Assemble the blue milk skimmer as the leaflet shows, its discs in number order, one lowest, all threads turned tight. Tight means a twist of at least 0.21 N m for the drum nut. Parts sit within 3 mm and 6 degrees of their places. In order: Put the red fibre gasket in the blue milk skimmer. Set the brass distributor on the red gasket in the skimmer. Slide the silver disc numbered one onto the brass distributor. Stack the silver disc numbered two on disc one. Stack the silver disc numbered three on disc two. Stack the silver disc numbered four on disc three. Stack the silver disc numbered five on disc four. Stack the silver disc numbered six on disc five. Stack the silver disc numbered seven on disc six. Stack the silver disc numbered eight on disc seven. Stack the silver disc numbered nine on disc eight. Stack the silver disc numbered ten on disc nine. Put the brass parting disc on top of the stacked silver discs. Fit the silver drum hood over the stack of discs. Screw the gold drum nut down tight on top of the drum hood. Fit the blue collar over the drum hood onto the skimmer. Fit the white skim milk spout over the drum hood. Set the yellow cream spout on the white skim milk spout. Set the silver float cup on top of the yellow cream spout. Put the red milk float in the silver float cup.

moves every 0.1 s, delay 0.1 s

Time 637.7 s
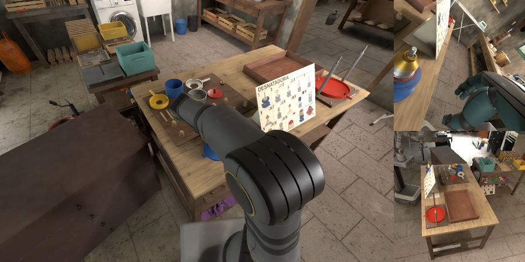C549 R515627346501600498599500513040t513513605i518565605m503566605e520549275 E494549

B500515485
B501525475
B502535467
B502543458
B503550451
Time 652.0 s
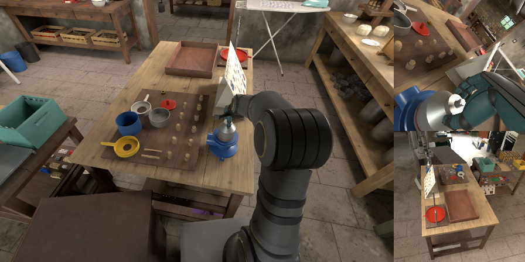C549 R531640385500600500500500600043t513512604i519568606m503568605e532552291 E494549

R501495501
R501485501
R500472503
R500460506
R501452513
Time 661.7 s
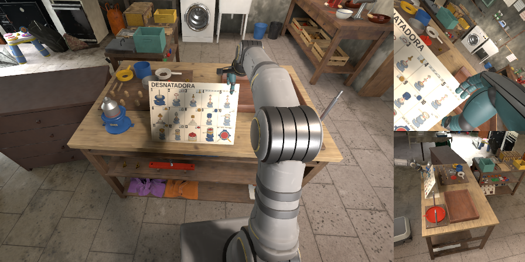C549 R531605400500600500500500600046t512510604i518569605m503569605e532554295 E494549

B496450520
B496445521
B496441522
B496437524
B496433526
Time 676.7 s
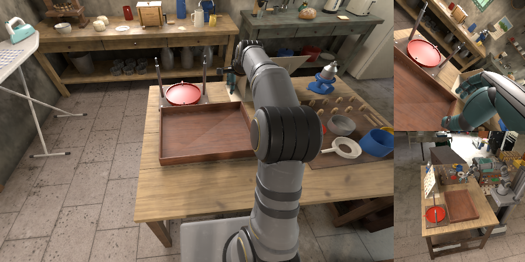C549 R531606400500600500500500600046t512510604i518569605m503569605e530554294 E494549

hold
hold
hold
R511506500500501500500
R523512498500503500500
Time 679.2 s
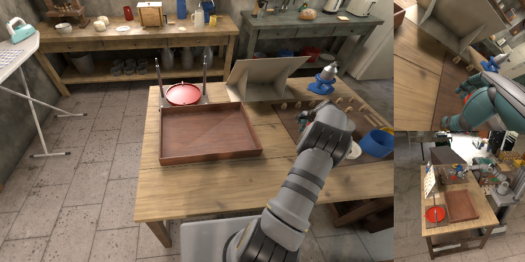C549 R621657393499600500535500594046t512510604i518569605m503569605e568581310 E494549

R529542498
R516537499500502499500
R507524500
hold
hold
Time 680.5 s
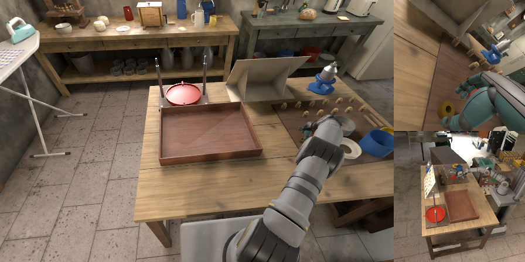C549 R631672392500600500539500592046t512510604i518569605m503569605e575597312 E494549

hold
R501507499
R501513498
R501518498
R500516499
R500512499
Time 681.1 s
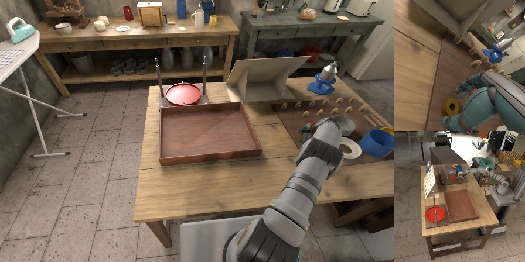C549 R631676391500600500539500592046t512510604i518569605m503569605e575599312 E494549

R500505500
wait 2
Rt500504500i500497500m500497500
Rt500510500i500492500m500492500
Rt500513500i500488500m500488500
Rt500512500i500488500m500488500
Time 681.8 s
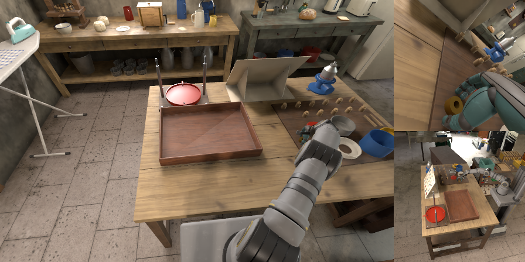C549 R631678391500600500539500592040t513513604i518566605m503566605e576601312 E494549

Rt500502500i500498500m500499500
Rt501507498i499496499m501500499
Rt502515495i499492497m501498498
Rt502518494i499489496m500495498
Rt501513496i500491497
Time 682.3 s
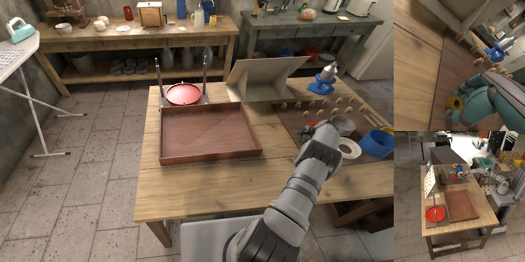C549 R631678391500600500539500592024t513522604i518558605m504559605e576601312 E494549

R500497500t500511498i500490498m500494499
R500492500t500509498i500493499m501493499
R499481500
R497469500t500512497i500493498m500493498
R491456500500499500500
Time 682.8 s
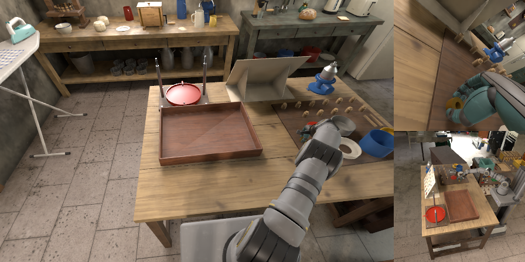C549 R631677391500600500539500592021t513523604i518555605m504558605e575600312 E494549

R484447500500498500500t500514496i499492498
R472443500500496501500t501517495i499491498m501492498
R462442500500494501500t501518494i499490497m501491497
R455444500500492501500
R451445500500492500500
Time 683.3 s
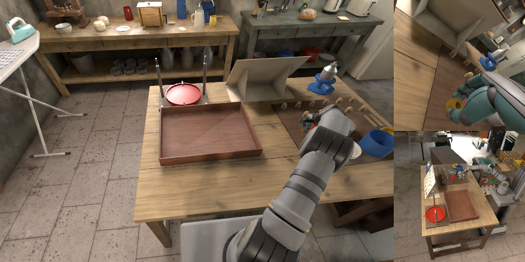C549 R625659392500600500536500593020t513524604i518554605m503558606e570583309 E494549

R449446500500491500500
R448447500500491500500
R448447499499491500500
R448447500499491501500
R449447500499492501500
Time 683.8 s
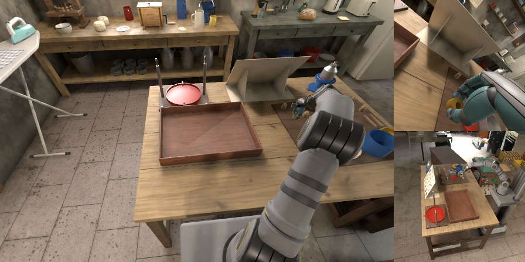C549 R604635391500600501524499597020t513524604i518554605m503558606e559566302 E494549

R449447500500492501500
R449447500500492500500
R451448500500492500500
R458456500499493500500
R468466500499494501500
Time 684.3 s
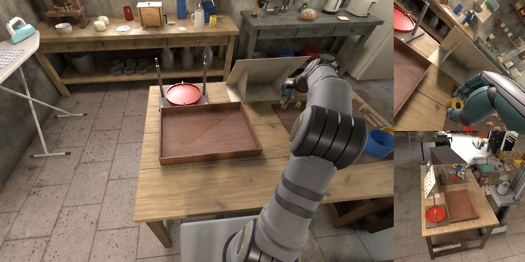C549 R583614391500600501513499599020t513524604i518554605m503558606e548556295 E494549

R481479500
hold
R497496500
hold
hold
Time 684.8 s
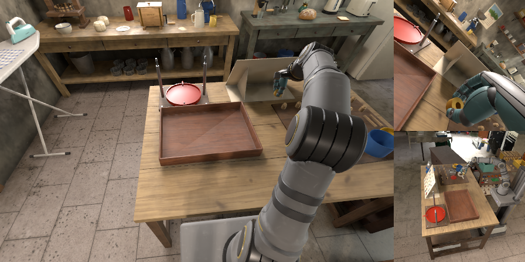C549 R575605391500600500508500600020t513524604i518554605m503558606e546554293 E494549

hold
B499501498
B497505494
B493511487
B488518479
R498499499 B484524471
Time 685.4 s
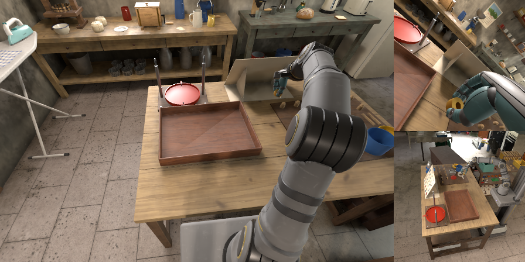C549 R575605391499600500508500600020t513524604i518554605m503558606e545554292 E494549

B481531463
B478536457
B474542451
B472546445
B469551439
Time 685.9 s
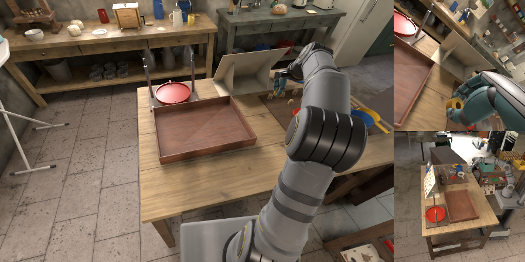C549 R574605391499600500508500600020t513524604i518554605m503558606e545554293 E494549

B467555434
B465559430
B464562427
B463565425
B462566423
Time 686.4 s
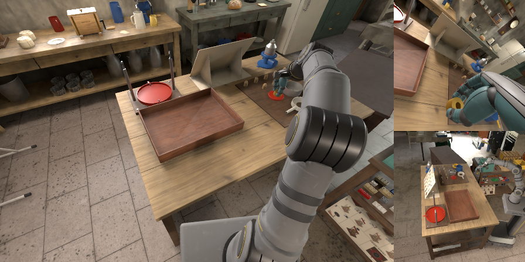C549 R574605391499600500508500600020t513524604i518554605m503558606e545554293 E494549

Ri500491497m500490496 B461567422
B461567421
B461567421
B462566423
B463564425
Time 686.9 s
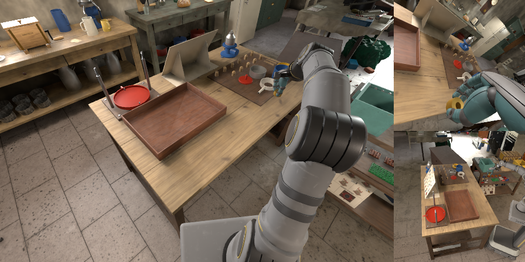C549 R575605391499600500508500600019t513524604i518554605m503557605e545554293 E494549

B464561428
B466558431
B467555435
B470551440
B472546445
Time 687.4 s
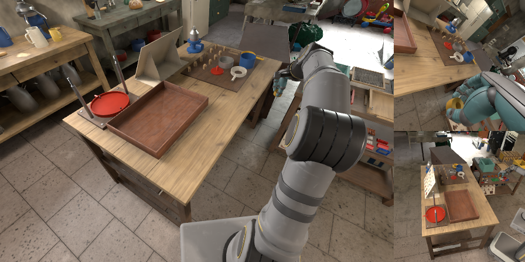C549 R575605391499600500508500600019t513524604i519554605m503557605e546554293 E494549

B475541451
B478536457
B481530465
B485523472
B489517479
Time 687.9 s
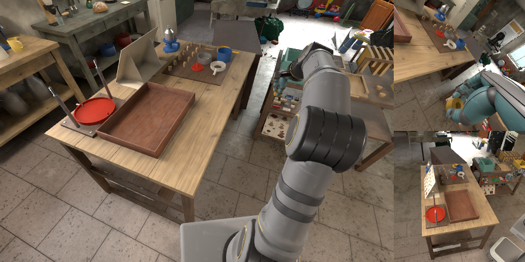C549 R575605391500600500508500600019t513524604i519554605m503557605e546554293 E494549

B493511486
hold
B499503498
B500504499
B500508498
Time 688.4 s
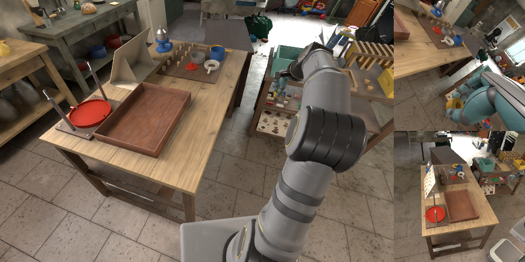C549 R575605391499600500508500600019t513524604i519554605m503557605e545554293 E494549

B500512496
B500516495
B500519493
B501523492
B501527491
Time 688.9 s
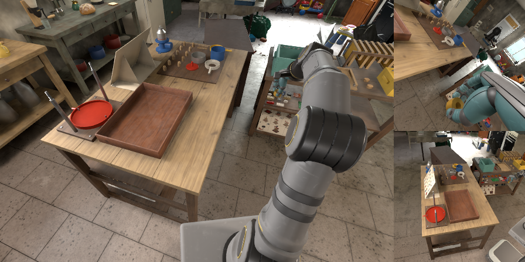C549 R574605391499600500508500600019t513524604i519554605m503557605e545554293 E494549

B500530490
B500533488
B500536487
B501540486
B501543485
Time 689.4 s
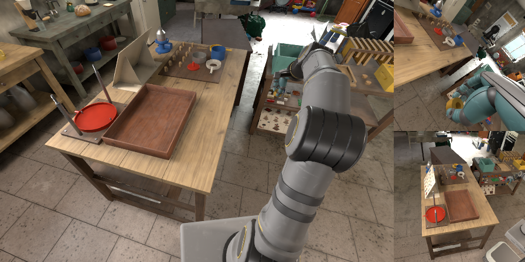C549 R574605391499600500508500600019t513524604i519554605m503557605e545554293 E494549

B501546484
B500549483
B500552482
B501555481
B501558480
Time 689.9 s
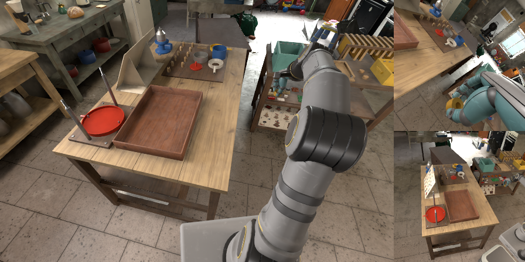C549 R574605391499600500508500600019t513524604i519554605m503557605e545554293 E494549

B501560479
B501562478
B502565477
Ri499492498m501490495 B502567477
B502569476
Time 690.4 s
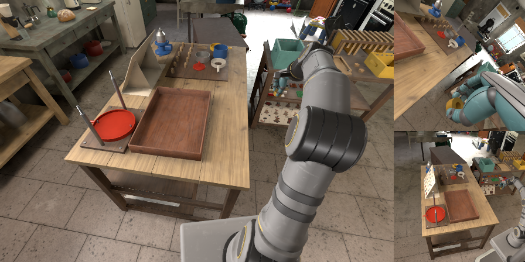C549 R574605391499600500508500600019t513524604i519554605m503557605e545554293 E494549

B501571475
B501573474
B502574474
B502576474
B502577473
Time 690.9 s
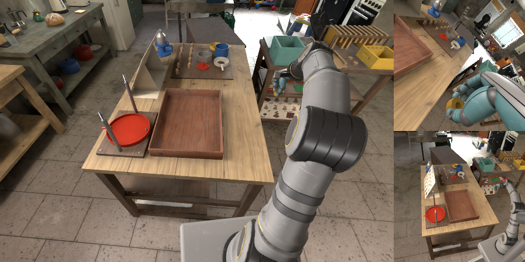C549 R575605391499600500508500600019t513524604i518554605m503557604e545554293 E494549

B502578473
B502579472
B502581472
B502581472
B502581472
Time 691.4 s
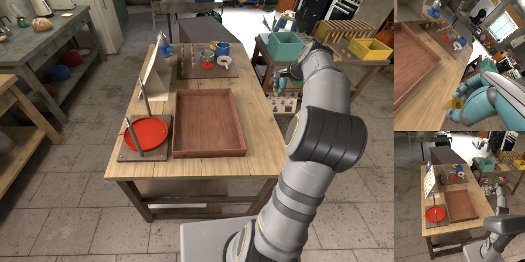C549 R575605391499600500508500600019t513524604i518554605m503557604e545554293 E494549

B502582471
B502582471
B502582471
B502582472
B502582472
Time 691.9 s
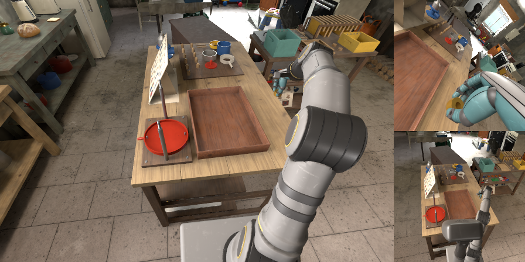C549 R575605391499600500508500600019t513524604i518554605m503557604e546554293 E494549

B502581472
B502581472
B502580472
B502579472
B502578473
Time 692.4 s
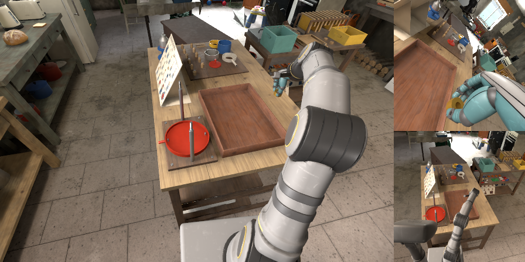C549 R575605391499600500508500600019t513524604i518554605m503557604e546554293 E494549

B502577473
B502575474
B502573474
B502572475
B501570475
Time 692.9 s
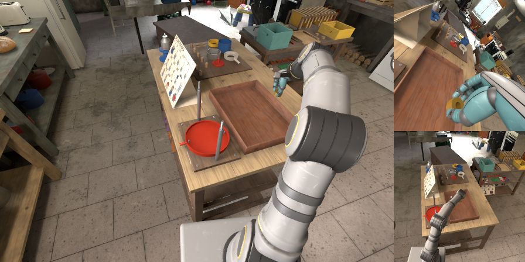C549 R575605391499600500508500600019t513524604i518554605m503557604e546554293 E494549

B501568476
B501566477
B501564478
B501562479
B501559479
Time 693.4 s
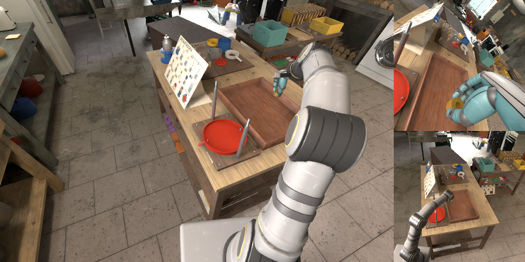C549 R575605391499600500508500600019t513524604i518554605m503557604e546554293 E494549

B501556480
B501553481
B501551483
B501548484
B501545484
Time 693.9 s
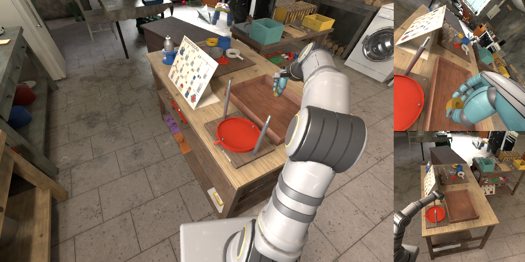C549 R575605391499600500508500600019t513524604i518554605m503557604e546554293 E494549

B501542485
B500539487
B500535488
B500531489
B501528490
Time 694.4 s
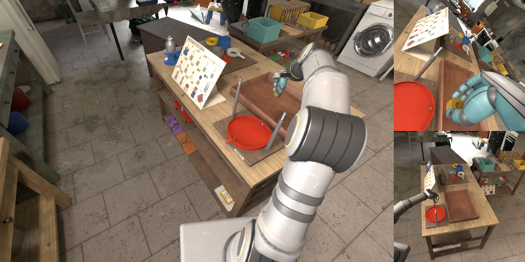C549 R575605391500600500508500600019t513524604i518554605m503557604e546554293 E494549

B500525491
B500522492
B500518494
B500514495
B500510496
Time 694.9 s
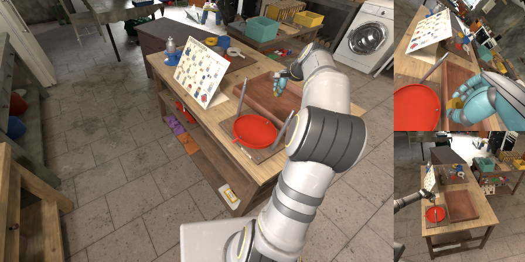C549 R575605391500600500508500600019t513524604i518554605m503557604e546554293 E494549

B500507498
hold
B501502499
B503504497
B505509494
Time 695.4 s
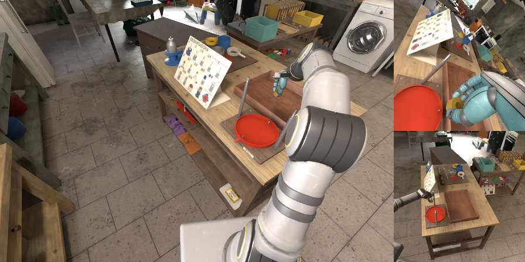C549 R575605391499600500508500600019t513524604i518554605m503557604e546554293 E494549

B507513491
B509517489
B511521487
B514525484
B516528481
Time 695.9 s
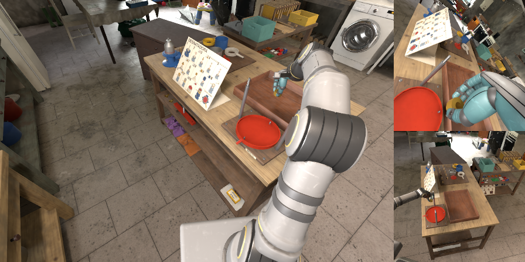C549 R574605391499600500508500600019t513524604i518554605m503557604e545554293 E494549

B518532479
B520536476
B523539474
B524542472
B526546470
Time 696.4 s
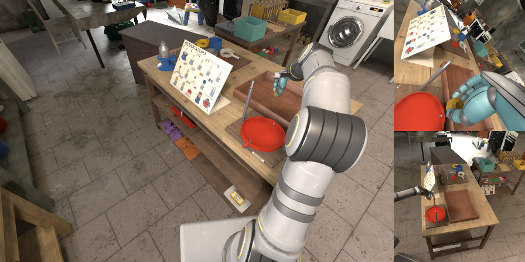C549 R575605391499600500508500600019t513524604i518554605m503557604e545554293 E494549

B528549467
B530551466
B531554464
B533557462
B535559461
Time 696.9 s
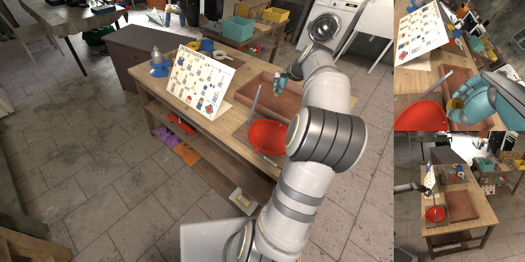C549 R575605391499600500508500600019t513524604i518554605m503557604e543554294 E494549

B536561460
B537562458
B538564457
B539566456
B539567455
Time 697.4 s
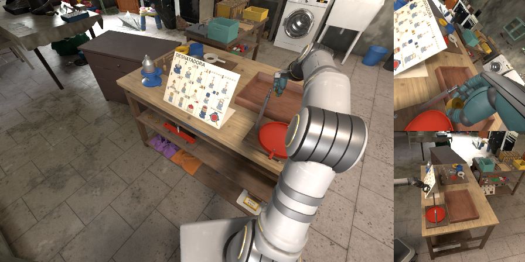C549 R575605391499600500508500600019t513524604i518554605m503557604e545554293 E494549

B540568454
Rt500518494i499491497m501490497 B541569454
B541570454
B541570453
B542569453
